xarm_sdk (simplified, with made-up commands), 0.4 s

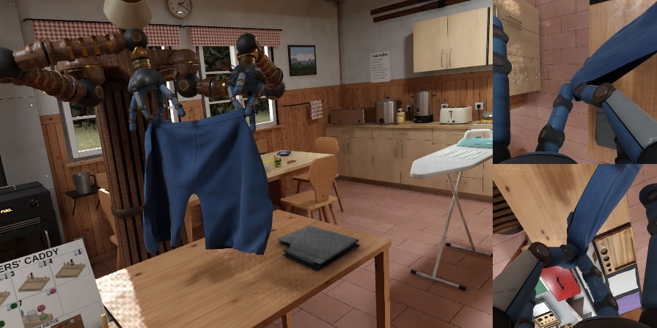R 568 -126 1417, 16 6 -99, 49 -87 3, 0, tips 0 -9 178, 116 0 177, 3 11 177, -116 0 177. L 798 102 1418, 41 -40 -82, -71 -71 -1, 0, tips 0 6 180, 124 0 174, 8 -7 182, -115 0 177. Base. Camera 1796 -564 1481, -82 53 -20, 56 82 -10
right.set_servo_cartesian([567.8, -126.0, 1416.6, 178.2, -9.7, 29.6])
right.set_gripper_position(1)
right.move_thumb(0.0, -8.7, 178.0)
right.move_index(115.6, 0.1, 177.2)
right.move_middle(2.6, 11.2, 177.4)
right.move_ring(-115.6, 0.0, 176.8)
left.set_servo_cartesian([797.9, 101.8, 1418.2, -179.3, -34.8, -45.3])
left.set_gripper_position(0)
left.move_thumb(0.0, 6.3, 179.7)
left.move_index(124.0, 0.0, 174.1)
left.move_middle(8.0, -7.1, 182.3)
left.move_ring(-115.3, 0.1, 176.9)
base.move(0.0, 0.0, 0.0)

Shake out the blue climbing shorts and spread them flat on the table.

right.set_servo_cartesian([600.3, -158.2, 1478.0, 178.3, -9.6, 29.6])
right.set_gripper_position(0)
right.move_thumb(0.0, 21.1, 154.3)
right.move_index(115.5, 0.0, 177.2)
right.move_middle(-0.1, -29.6, 142.3)
right.move_ring(-115.4, 0.0, 176.5)
left.set_servo_cartesian([830.5, 69.8, 1477.1, -179.8, -34.8, -45.3])
left.move_thumb(0.0, -28.3, 153.0)
left.move_index(128.9, 0.0, 170.2)
left.move_middle(0.2, 47.4, 137.2)
left.move_ring(-115.1, 0.0, 177.0)
base.move(0.0, 1.3, 0.0)
